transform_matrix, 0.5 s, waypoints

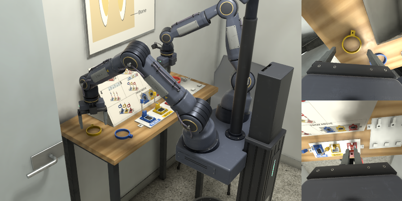R 434 -103 1012, 0 0 -100, -1 -100 0, 13. L 521 338 911, 0 0 -100, -55 -83 0, 100. Base. Camera -602 1306 1868, 55 -68 -50, -78 -63 0
right matrix: 1.000 -0.007 0.000 0.434 -0.007 -1.000 -0.002 -0.103 0.000 0.002 -1.000 1.012; gripper: 0.013
left matrix: 0.833 -0.554 0.001 0.521 -0.554 -0.833 -0.005 0.338 0.004 0.004 -1.000 0.911; gripper: 0.100
base: 0.000 0.000 0.000

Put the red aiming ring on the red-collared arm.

right matrix: 1.000 -0.007 0.000 0.433 -0.007 -1.000 -0.002 -0.103 0.000 0.002 -1.000 0.981; gripper: 0.000
left matrix: 0.832 -0.554 0.001 0.521 -0.554 -0.832 -0.005 0.338 0.004 0.003 -1.000 0.911
